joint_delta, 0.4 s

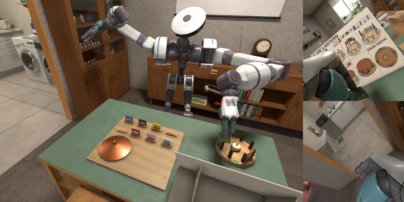R joints 79 119 -10 132 -108 98 0, 490 -608 462, 86 -35 -37, -49 -78 -40, 119, tips 21 -14 152, 30 130 154, 6 130 155. L joints 130 50 -90 104 46 -68 60, 890 215 143, 26 10 -96, -97 2 -26, 0, tips 21 -50 153, 25 -68 155, 9 -56 79. Torso joints 275. Base. Camera 1464 -16 648, -83 -16 -53, -19 98 0

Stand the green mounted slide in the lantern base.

R499499498501499500501500 L507506499403609513368500t501491497i501509497m500500500 T502 B500500500
